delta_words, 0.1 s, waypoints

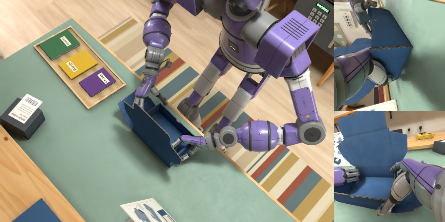R 46 1367 780, 38 70 -60, -77 -12 -63, 96, tips 15 -17 120, 22 110 122, 10 111 122, -12 111 119. L 140 1399 589, -56 56 -61, 78 10 -62, 6, tips 15 -37 124, 21 -57 123, 4 -59 124, -13 -61 122. Base. Camera 2167, 6 87 50, 100 -7 0

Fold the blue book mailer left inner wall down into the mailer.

R left 2 down 4 away 2 cw 1t500500500i499501499m490501501r500500500 L left 2 down 8 tipnear 3 cw 1 close 6t500481493i500501500m500504499r500505498 B499500500
